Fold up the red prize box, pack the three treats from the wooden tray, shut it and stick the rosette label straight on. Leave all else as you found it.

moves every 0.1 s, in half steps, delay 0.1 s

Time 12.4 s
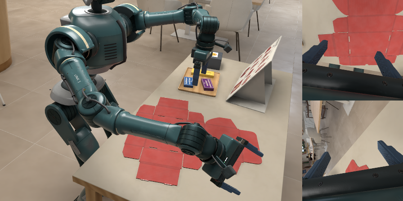C531 R576642396578561512451572451106e467616425 L557630511500600499459500409106e554586586

R451552598477458540500 L514578541495486502500
R449552597477456540476 L514576539495488502474
R449552593479456541500 L512576538495488502500
R449550593479456541482 L514576539495486502479
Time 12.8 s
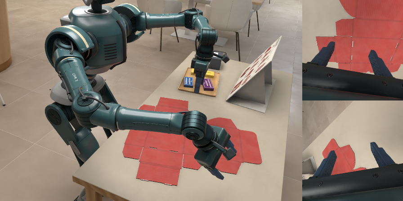C531 R565654416552583520453548426073e464615423 L560647519499600495468495405072e556595597

R448548595479456541500 L514576539495486502500
R448548590477456540485 L515578537495486502485
R449550589477458540500 L513578536495486502500
R452554583481460537492 L510580532496488503495
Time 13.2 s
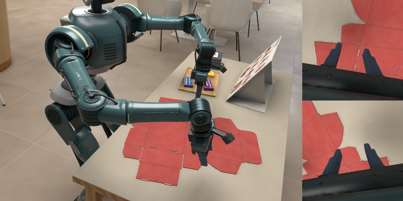C531 R555664435520597517469522408049e469614426 L563663527499600491478491403048e556603606

R464564565484468530500 L507582522496492503500
R475572543490480519500 L503580511
R486570522494490511500 L502566505
R495560509 L500550500
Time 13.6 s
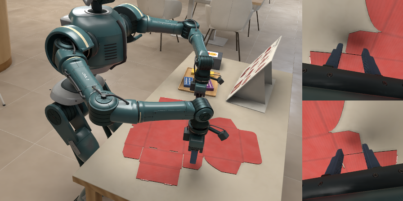C531 R549678445502599510482510402044e473618429 L564679530498599490482489402045e555611609

R501542503 L499534497
R502528501 L501522498
L500512500
R500506500
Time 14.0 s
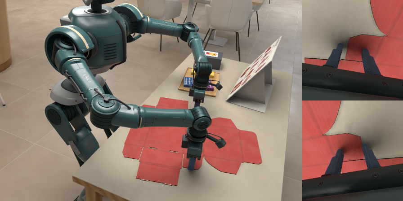C531 R549684445502599510482510402044e474621431 L564683530499599490482490402045e555613608

hold
hold
R500496491502500501500 L501500498e501492503
R498490486 L499490497
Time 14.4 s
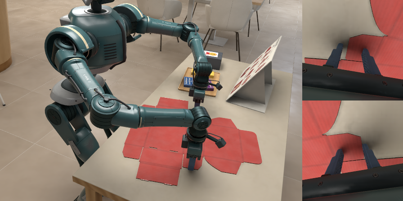C531 R549684445502599510482510402044e474621431 L564683530498600490482490402045e555612608

R499496488 L500496496
R499508497 L499506497
R502512501 L499510497500498500500
hold
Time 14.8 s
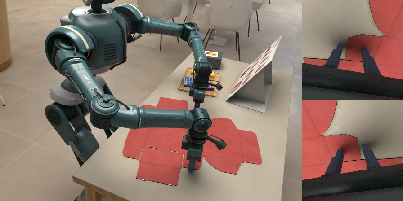C531 R549684443502599510482511402044e474621430 L564683529498599490483490402045e555612607

hold
R503504506 L497504492
R504504513 L497504485
R507504522 L496504478
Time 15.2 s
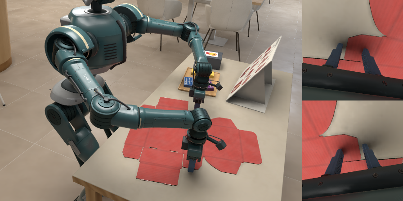C531 R549684444502600510482510402045e474621431 L564683528499600491483491402045e555612606

R506502523 L495502475
R504502518 L496502482
L497502485
hold
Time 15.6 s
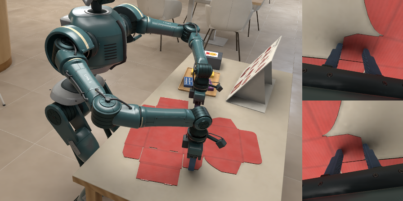C531 R549684445501600508482509402046e475621431 L564683527499600493483492402047e556612604

hold
R502490513 L497490489
R502480510 L498480490
R504468513 L498466487
R503462520 L497460485
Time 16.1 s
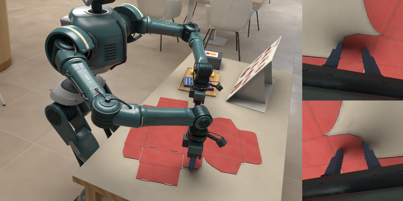C531 R549682445501600509482509402046e475620431 L564681527498600492483492402046e556611604

R504456527 L495456475
R507454535 L493454467
R507458547 L493454453
R511464557504498500494 L489462443496502500494
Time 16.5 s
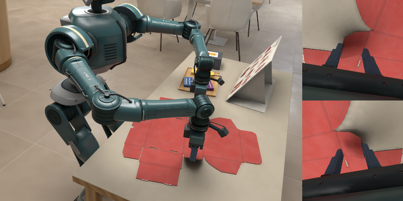C531 R550672450502600509482509402045e476616431 L563672523499600491483491402046e556607600

R511476565507498499500 L489474435493502501500
R511490569513498498489 L488492433487500502489
R511510565520500497500 L489510435479500505500
R511526557527500496500 L489528443475500505500
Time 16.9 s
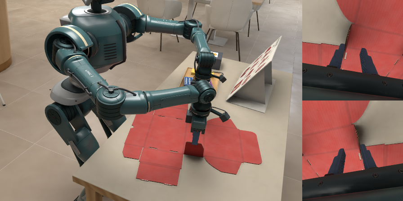C531 R552666462503599514483514403029e479616433 L561665510498599486483486403030e556606592

R510544546530500495500 L490546454472500506500
R507560533529500497500 L493564467472500506500
R506560523529500497500 L497564476472500506500
R502552514525500495500 L498552487476500503500
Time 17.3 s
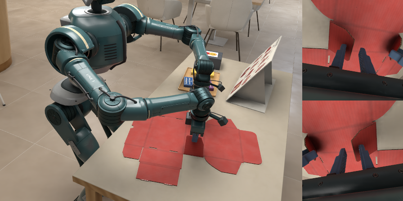C531 R554675471505594533483534407029e478624435 L559674501494594467484466407030e555616594

R499538506 L500536496485500503500
R500512500 L500512500497500501500
R499472497486500502500 L501474503514500498500
R498440490470500505500 L503440508530500495500
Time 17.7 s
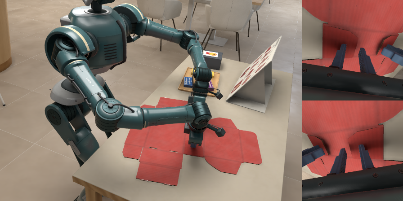C531 R554680472507591541484541410029e477626435 L559679500493591460484460410030e555618595

R495432470465500507500 L506432528533500493500
R491456448467500507496 L509454552533500493495e505444494
R490486436468500506500 L511484565532500494500
R490508441470500505486 L511506560530500495484
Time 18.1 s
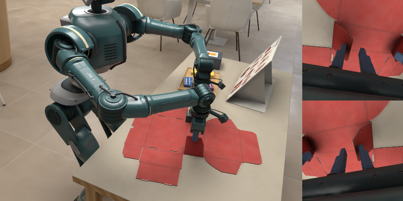C531 R553669465503598517482518403026e479616433 L561668508498598482483482403026e556607592

R492524460476500503500 L507524542526500498500
R496530478480500503483 L504528522520500497483
R499524493 L501522507513500498500
L501512503
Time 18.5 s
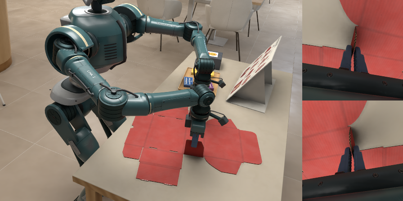C531 R552673457501600501482501402002e480616434 L562672515500600499483499402003e556606590

hold
L501510503
R500510500
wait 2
R512504506499506502500 L528504503502508501500
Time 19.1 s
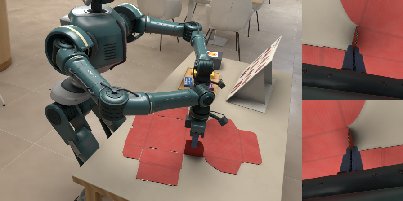C531 R552673457500600500482501402002e480616434 L562672515500600499483499402002e556607589

R528498512499514502500 L558500506502516501500
R543498518500524500500 L589498503500524500500
R545498517500528500500 L599498500501528498500
R538498513500524500500 L588498496501526498500
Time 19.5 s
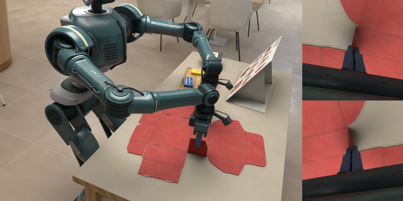C531 R558673460500600500469500405002e487615440 L575672516499600500470500405002e556607587

R528498508500518500500 L565498493499520497500
R514498503501510498500 L537500494499512497500
R504498500500504500514 L513498498499504497514
R499496497500500500500 L502496501
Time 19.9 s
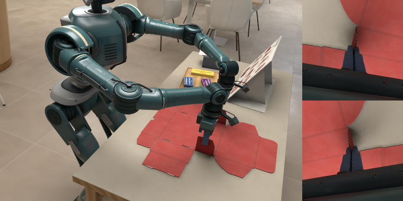C531 R563672461500600500458500409002e490615443 L586672515500600500458500409002e555607582

R496490495500498500524 L502488505500500500526
R488464498503498499500 L495464509497500501500
R476444503506500497513 L482444513495500502514
R444454507513500493500 L458454537488500505500
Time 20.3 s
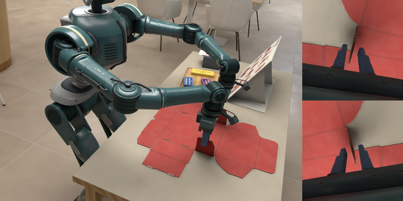C531 R562669460500600501459501409029e489614442 L586668516499600499458499409030e556606584

R412484504520500492505 L439482561481500510505
R401506487519500494500 L444506581481500510500
R405518471513500496500 L459518591487500507500
R418532450504500500500 L483532597
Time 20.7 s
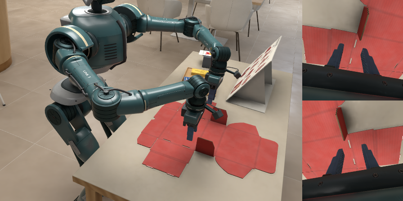C531 R544664459506599513459514410041e467615425 L575663530495599487459486410041e555605611

R429542433499500502503 L503540598502500501503
R435544425496500503500 L512544599507500499500
R437546426494500503500 L513546595e475502566
R449554442e448504487 L511556578505500498500e479508548
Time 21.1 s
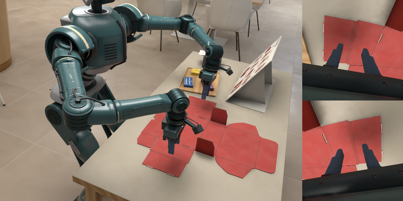C531 R529672446506599512459513410044e451617419 L576671550495599489459487410044e550607627

R465562459496500503500 L507562556
R483552477 L503552529
R494536495 L501534507
R503516506 L497516492
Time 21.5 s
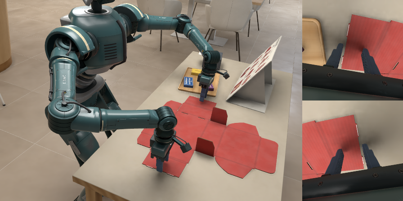C531 R522683438505599510459511410044e447619418 L577683560495599490458489410044e548611631

R506506514 L493506487
R508502520 L491504482
R509502521 L489504478
hold
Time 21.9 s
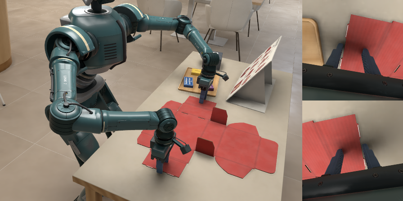C531 R523684440504600509459510409045e448620419 L576683558496600491459491409045e549611629

L494502486
hold
hold
R506490510 L494490490
R506478510 L496478491
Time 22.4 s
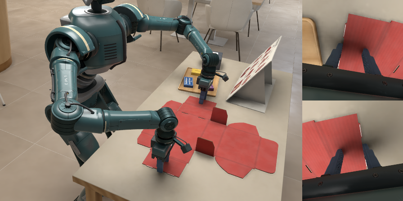C531 R523684441504600508458509410045e449620419 L576683558497600492459492409045e549611629

R506466514 L495466488
R509458518 L491460482
R513452527 L487452473
R516450538 L484448462
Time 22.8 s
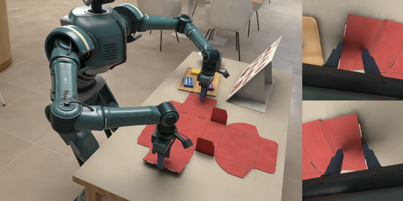C531 R524677442504600508458509410045e450617419 L576676557496600492459491409045e549608629

R522452552 L478452448
R527458564505498498494 L471460435496502503495
R532476573511498497500 L466476426491502504500
R533496576516498495493 L466496423485500508492e512500468
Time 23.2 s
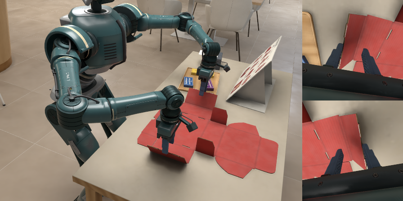C531 R528666451505600509458510410040e457615420 L571665548496600492459491409041e552605623

R533518571523500491500e523518512 L467518429478500511500
R527532557523500491500 L473532443478500511500
R503518506511500497500 L497518494490500506500
R479498450496500503500 L522498548504500500500
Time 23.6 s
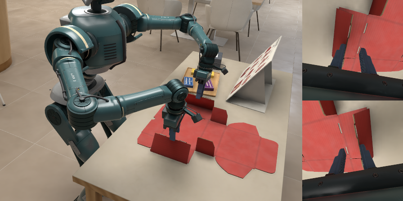C531 R534667464510597521460523411034e459618422 L565666535491597479460477411034e553607620

R462480413489500503500 L540480587509500496500
R448486405489500503504 L536486600510502494505
R435496459491500504500 L488496575509500496500
R426496529494500503507 L428496534508500497505
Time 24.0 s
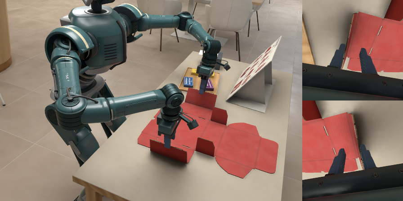C531 R525665447507599515459516410038e448614418 L572665553494599485459484410039e548605632

R422498567494500503500 L396496513506500497500
R424504573494500503500 L394504508505500498500
R444530572 L411530494504500500500
R468558569499500502500 L427558480
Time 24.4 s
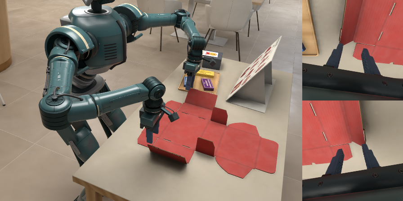C531 R509666461505599510459511410043e442615417 L552665556496599489459489409044e546605635

R487578554 L450578474
R498580538500500500503 L471580478e512532468
R501562521500500500500 L487562486e508524477
R503538508 L495538493e504514488
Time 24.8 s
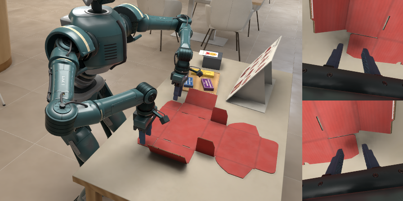C531 R507681471505599510459511409046e446622419 L543681551495599491459489409044e549612629

R505516507 L497516494500500500500
R507504513 L493504487
R509502521 L490504481
R509502521e520500506 L489502478
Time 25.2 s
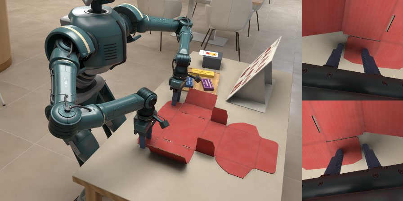C531 R508684472504600509459510410046e448624420 L542683549496600491459491409044e550613627

R506500514 L492502485
R506500514505498498497
R506500514505498498500
hold
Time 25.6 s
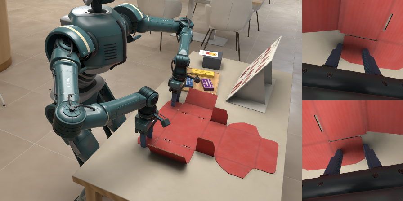C531 R508684473503600507458508410047e450623420 L542683549497600493459493409046e550613625

hold
hold
R505490512 L495490488
R504478509 L497480489
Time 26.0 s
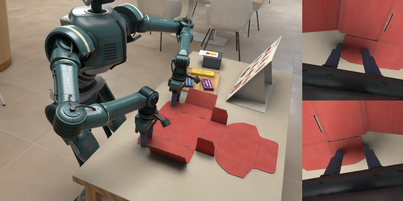C531 R508684473503600507458508410047e450623420 L542683549497600493459493409046e550613625

R507468513 L496468487
R507462517 L493460483
R510458523 L490456477
R515454532 L487454468
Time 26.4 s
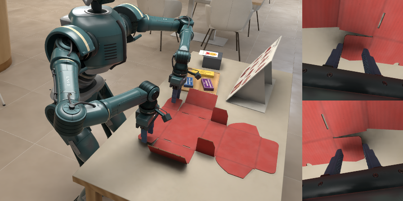C531 R509676475503600508458508410046e451620420 L541676547497600492459492409045e551610625

R520456544 L482456457
R524462553505500498494 L478462448495502502495
R528476560508498497500 L473474439492502503500
R528492562512498495488 L473490436488502505489
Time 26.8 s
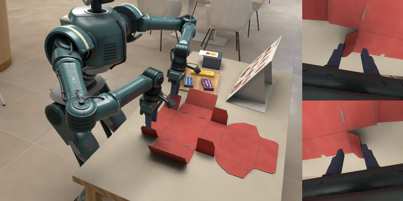C531 R513667484504599509458510410041e461619423 L537666538496600491459490409041e554607616

R528510560518500491500 L473510439481500510500
R524526553526500489500 L477528445476500512500
R519544541529500488500 L482546457473500513500
R514560530528500490500 L486562470475500514500
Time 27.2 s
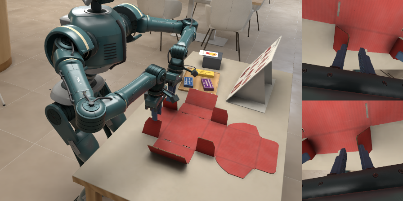C531 R518670495511596524460526412030e463624425 L532670527490597476460474412030e554612613

R510558523526500489500 L491558479473500513500e485542528
R504552513522500489500 L494552490477500510500
R503536504514500491500 L498536495
R502510501504500497500 L501510498
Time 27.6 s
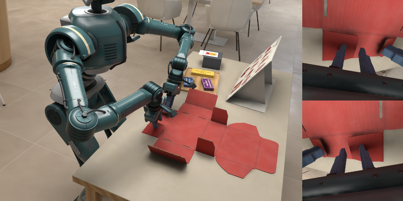C531 R519681498518591538462542418030e456631425 L530680524483591462462458417030e552619618

R501466498491500504500 L503464499509500496500
R496430498482502509503 L508424497520498492500
R491416500477518510500 L525412486526482493500
R483432502475538514504 L547430475531464496497
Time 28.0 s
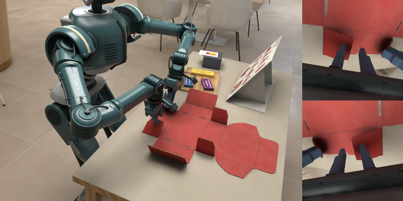C531 R519669498515595528456531416032e463625425 L533668523488595472465470411030e555612611

R478466502476558515500 L571464463536442501500
R474498502479572514503e542488520 L588494453536426505500e508472407
R475516505483580511500 L591512451535418507500
R480520508486584509500 L588516449531416505496
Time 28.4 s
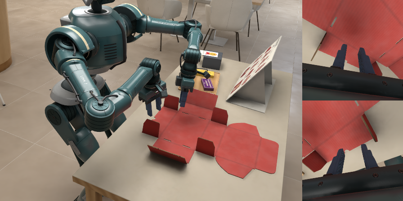C531 R514666499513599506419514444039e472622430 L549664514493599493514494401027e556606592

R488524514494586508500 L570524448528414503500
R499528520500584504504 L550532447521412502500
R505532525504584502500 L534540448516410499500
R511536526505582498500 L521548450512414499497
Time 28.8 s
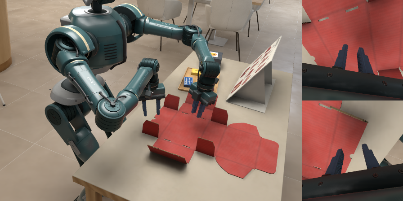C531 R513672503510599496400510501043e478628437 L561670503490599505571511430023e553608573

R514550525505572498500 L513560462507434499500
R512560520505556498500 L507572474504458497500
R508550511505530498500 L504564488
R505532503503510499500 L502546496499494497500
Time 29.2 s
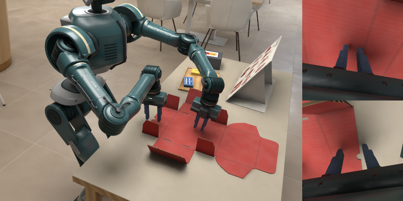C531 R515683507509599496409510541043e478637441 L563683497489599506590513459019e549615565

R508514497 L500526500
R516506495500500500500
R522502489 L496526503
R524500488 L491526504
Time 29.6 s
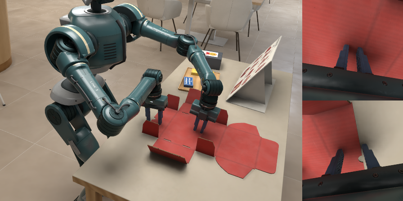C531 R517684506509600496410510541044e478637442 L563683497490599505591511459020e549615565

R519500490
hold
hold
hold
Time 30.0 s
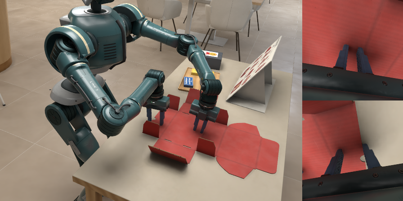C531 R517685506508600496409508541045e478637442 L563683497492600504591509460021e549615566

R514488494
R514476491
R516466490
R521462491
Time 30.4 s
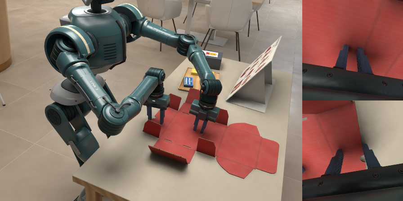C531 R518681505508600497409508541045e479635441 L563683497492600504591509460021e549615566

R529456488
R538452484498500495494
R550450479
R548456478499500497490e519448494
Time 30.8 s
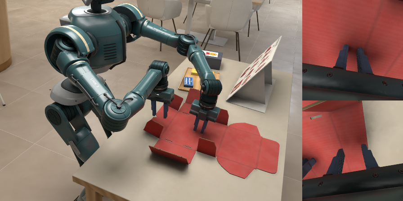C531 R524671503509599496410510541039e482630441 L563683496492600504591509460021e549615566

R551466477e517450493
R551480477500500500489
R530512486502498505500
R505540498504500509492
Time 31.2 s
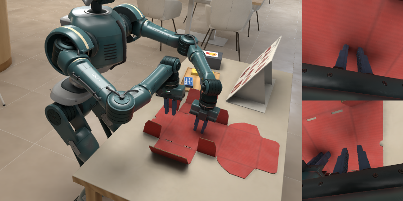C531 R533667499508600496409509541019e485623440 L563683496492600504591509460021e549615566

R494550503507500513500
R491542504507500513487 L490522506503502506512
R491526504 L502498510502502505500
R488510505501500503500 L514474512501502503525
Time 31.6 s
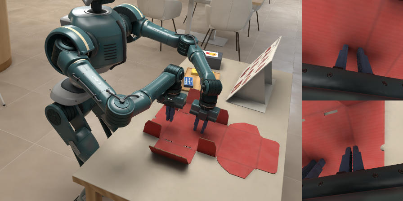C531 R531676500500600500409500541000e484628441 L562683497491599504591510459031e549615566

L534470513499502497500
R497496501 L532476512497502496520
L536488514497500496500
L536492514498500495518
